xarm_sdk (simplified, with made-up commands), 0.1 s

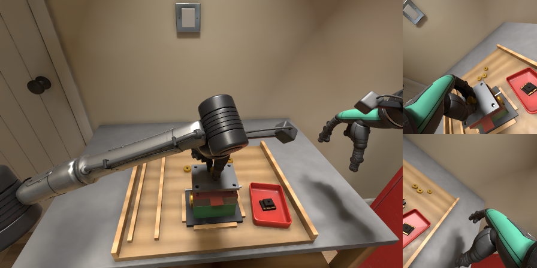R 490 -370 184, -1 1 -100, 100 1 -1, 91, tips 15 -7 124, 24 100 126, 6 100 125, -10 40 66, -21 39 59. L 475 -70 153, 2 1 -100, -100 1 -2, 11, tips 15 -34 124, 24 -61 125, 6 -60 125, -10 -43 56, -22 -42 51. Base. Camera 152 -8 484, 82 -8 -57, -9 -100 1
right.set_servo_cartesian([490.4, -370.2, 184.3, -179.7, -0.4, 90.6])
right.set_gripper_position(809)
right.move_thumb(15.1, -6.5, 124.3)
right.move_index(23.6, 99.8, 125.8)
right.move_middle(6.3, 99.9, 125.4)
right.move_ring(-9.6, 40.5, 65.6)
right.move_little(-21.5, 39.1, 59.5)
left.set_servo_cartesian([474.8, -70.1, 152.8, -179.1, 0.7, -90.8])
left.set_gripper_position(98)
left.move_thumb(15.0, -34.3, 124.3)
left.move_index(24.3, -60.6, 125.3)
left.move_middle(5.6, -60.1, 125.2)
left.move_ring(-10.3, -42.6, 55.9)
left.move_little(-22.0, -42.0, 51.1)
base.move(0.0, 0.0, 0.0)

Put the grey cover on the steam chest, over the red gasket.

right.set_servo_cartesian([490.0, -370.1, 184.5, -179.7, -0.4, 90.6])
right.set_gripper_position(808)
right.move_thumb(14.7, -6.5, 124.3)
right.move_index(23.5, 98.9, 125.7)
right.move_middle(6.2, 99.4, 125.3)
right.move_ring(-9.6, 40.4, 65.7)
right.move_little(-20.9, 39.4, 58.6)
left.set_servo_cartesian([474.1, -70.1, 148.4, -179.0, 0.6, -90.8])
left.set_gripper_position(3)
left.move_thumb(16.4, -55.3, 116.3)
left.move_index(21.9, -48.0, 120.4)
left.move_middle(5.4, -49.2, 120.3)
left.move_ring(-10.5, -42.2, 56.0)
left.move_little(-21.6, -42.0, 51.3)
base.move(-0.1, 0.0, 0.0)
